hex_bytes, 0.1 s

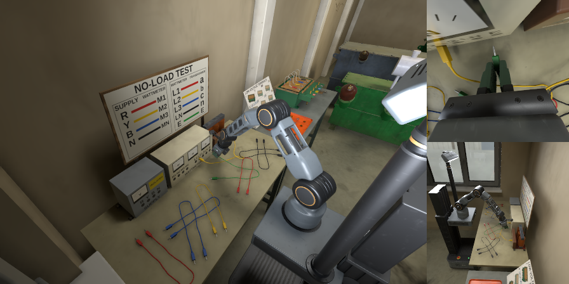R 35 813 911, -30 93 23, 61 0 79, 11. Base. Camera 872, 1 62 78, 100 -2 0

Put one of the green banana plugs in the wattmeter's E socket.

80B80E805800800800FFF800800800
